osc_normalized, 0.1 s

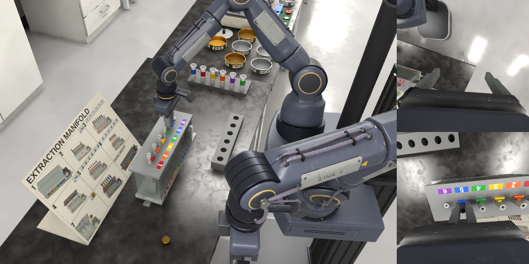R 508 -143 186, 0 0 -100, 26 96 0, 12. L 281 450 432, 0 0 -100, 0 100 0, 110. Base. Camera 335 807 1115, 5 -70 -71, -100 -8 0

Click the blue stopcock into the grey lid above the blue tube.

[-0.001, -0.002, 0.001, 0.000, 0.000, 0.000, 0.53, 0.000, 0.000, 0.000, 0.000, 0.000, 0.000, -1.00, 0.000, 0.000, 0.000]
